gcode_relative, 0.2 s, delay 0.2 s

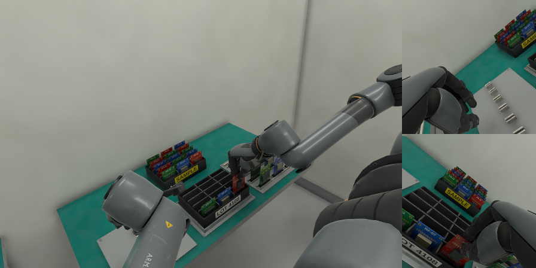R 527 77 112, 8 4 -100, 96 26 9, 0, tips 16 40 123, 24 53 125, 6 53 124, -13 42 57. L 435 418 177, 7 2 -100, -97 -24 -8, 10, tips 16 -34 123, 25 -60 124, 6 -60 124, -13 -40 67. Camera 1 404 643, 79 -32 -52, -42 -90 -9

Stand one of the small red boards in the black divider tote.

T1 G91 G1 X0.3 Y-0.6 Z-7.1
T2 G91 G1 X0.0 Y0.0 Z0.0 A0.0 B0.0 C0.0 S9.0
